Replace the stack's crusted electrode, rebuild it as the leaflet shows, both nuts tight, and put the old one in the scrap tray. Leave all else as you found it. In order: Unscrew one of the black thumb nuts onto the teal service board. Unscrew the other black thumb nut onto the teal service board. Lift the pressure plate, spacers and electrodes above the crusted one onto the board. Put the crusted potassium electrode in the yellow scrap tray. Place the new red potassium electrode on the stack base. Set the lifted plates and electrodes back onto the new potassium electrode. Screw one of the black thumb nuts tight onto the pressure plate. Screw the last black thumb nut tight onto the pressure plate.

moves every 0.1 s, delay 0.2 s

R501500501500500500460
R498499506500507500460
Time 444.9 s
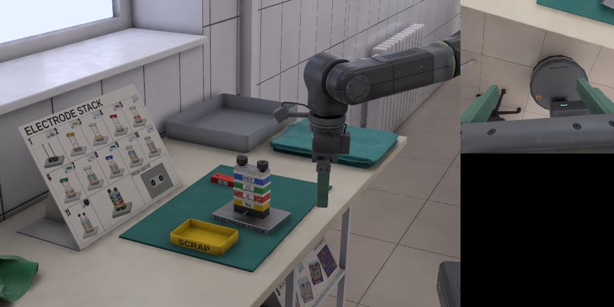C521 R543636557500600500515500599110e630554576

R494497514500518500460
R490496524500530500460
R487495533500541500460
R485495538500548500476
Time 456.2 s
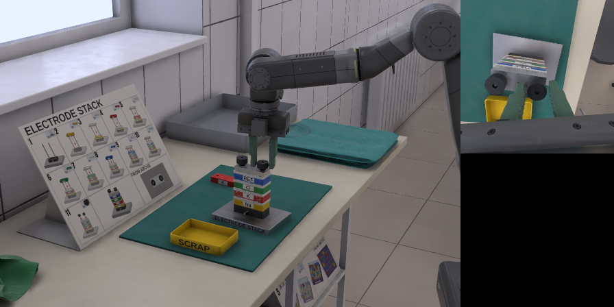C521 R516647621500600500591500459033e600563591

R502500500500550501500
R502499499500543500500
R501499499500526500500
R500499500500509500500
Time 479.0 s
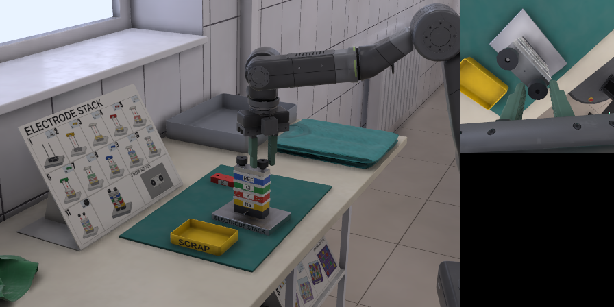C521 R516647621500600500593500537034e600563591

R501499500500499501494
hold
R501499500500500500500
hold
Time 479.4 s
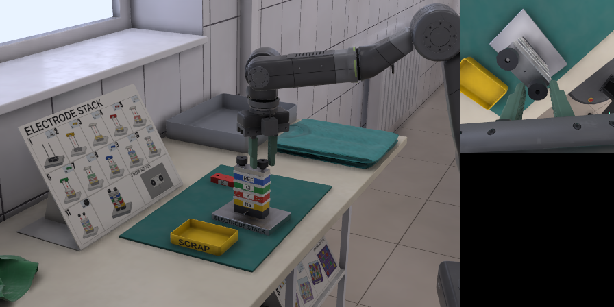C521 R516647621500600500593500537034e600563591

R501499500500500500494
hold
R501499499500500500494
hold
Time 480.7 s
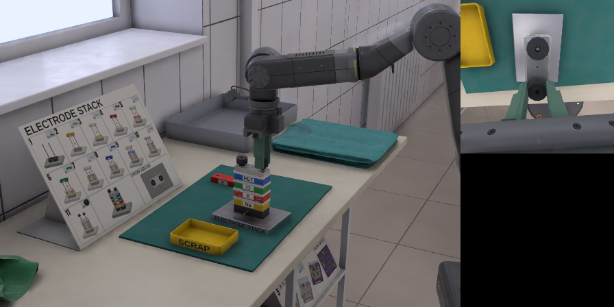C521 R516647621500600500535500594025e600563591

R502496500500442500500
R502496500500442500500
R501496500500442500500
R501496500500443500500
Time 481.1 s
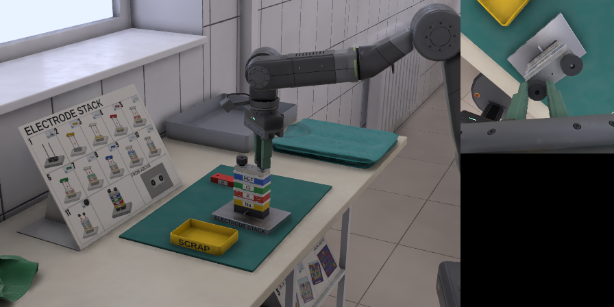C521 R516647621500600500450500587025e601563591

R501496500500443500500
R501496500500442500500
R501496500500442500500
R501496500500442500500
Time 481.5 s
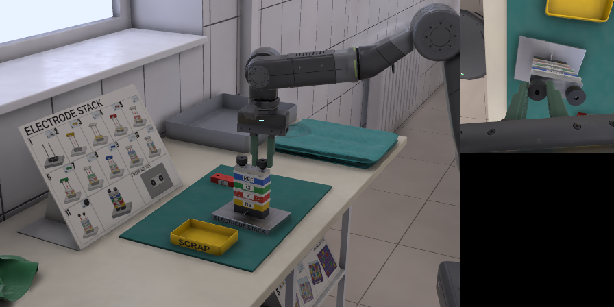C521 R516647621500600500401500517025e601563591

R501500499500442500500
R501501499500445500500
R501500500500450500500
R501499500500463500500
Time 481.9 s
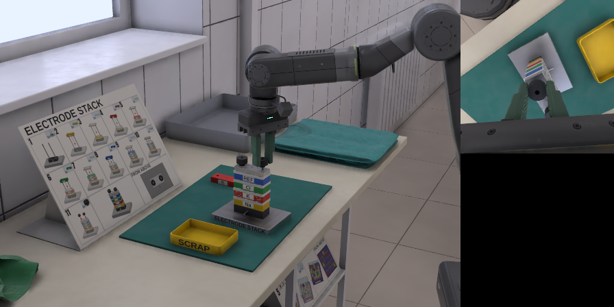C521 R516646621500600500425500434025e601563591

R501499500500483500500
hold
hold
R501492500
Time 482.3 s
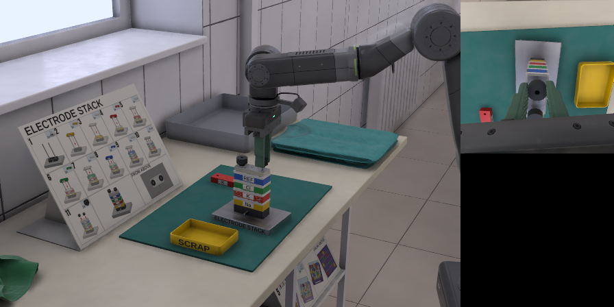C521 R516646621500600500459500409025e601563591

R501483500
R503475503500504501500
R505475508500511500500
R511490522500526500500
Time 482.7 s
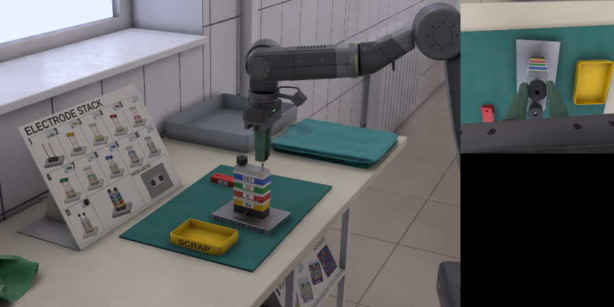C521 R516641621500600500458500409025e601563591

R516508535500540500500
R518521539500545500500
R518528537500544500500
R518532536500544500500
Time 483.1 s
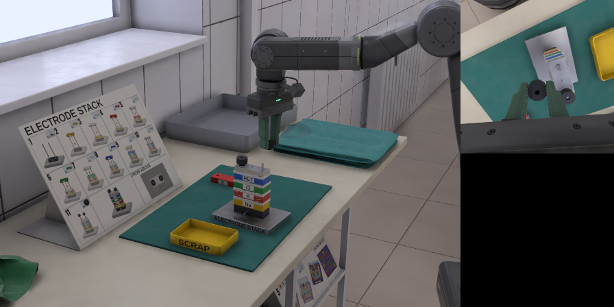C521 R521640632500600500422500437025e604562594

R517532536501543500500
R517532536501543500500
R517532534500542500500
R515534531500538500500
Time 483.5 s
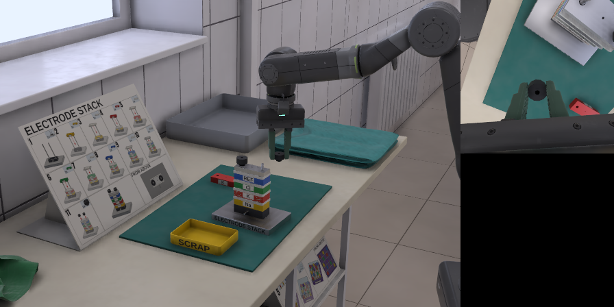C521 R528654649500600500400500499025e602563601

R513534526501531500500
R509529516501520500500
R504521507500509500500
R501511501500503500500
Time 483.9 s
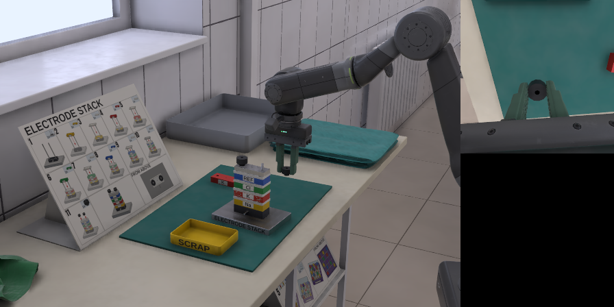C521 R534667661500600500411500546025e598567609

R501503499
hold
hold
R500507499
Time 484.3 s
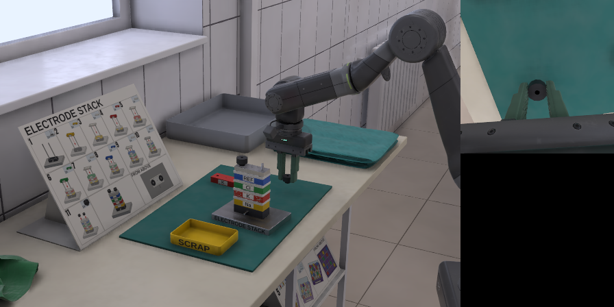C521 R535674663500600500416500554025e596569611

R500514499
R500514499
R501510499
R501507499
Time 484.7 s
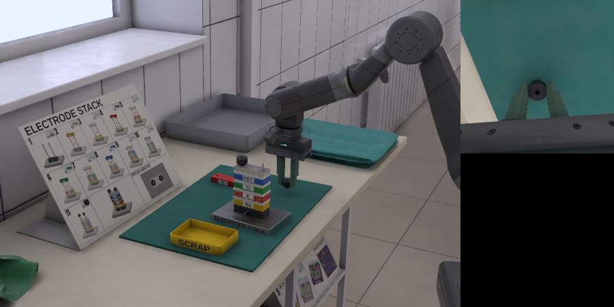C521 R534678663500600500416500554025e595570612

R501506499
hold
hold
hold
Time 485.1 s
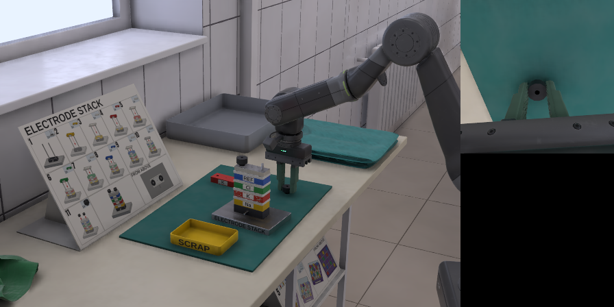C521 R535681663500600500416500554025e593571612

R501499499500500500516
hold
hold
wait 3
R500493499
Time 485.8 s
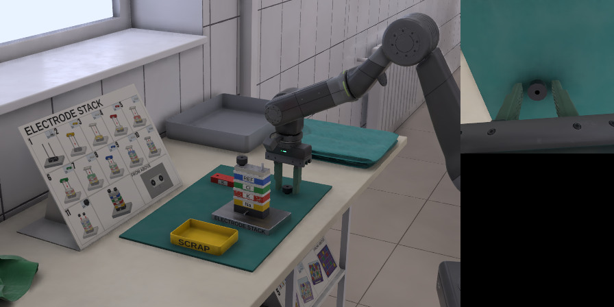C521 R535681662500600500416500554041e593571612

R500481499
R500467498501505500500
R498456495501514500500
R494456491500527500500
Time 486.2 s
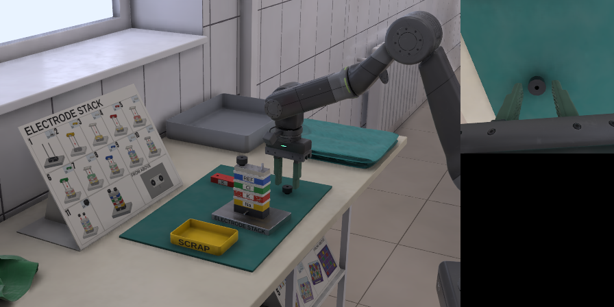C521 R534676662500600500416500555041e595570612

R490466488499540500500
R488477486500548500500
R487483484500551500500
R488486484500551500500
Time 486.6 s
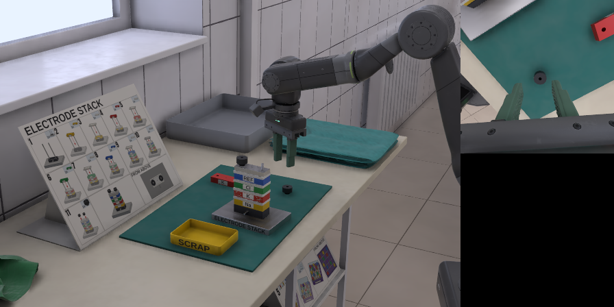C521 R531659658500600500451500587041e600566607

R488487485500551500500
R488487485500551501500
R488486484500551501500
R488486485499551500500
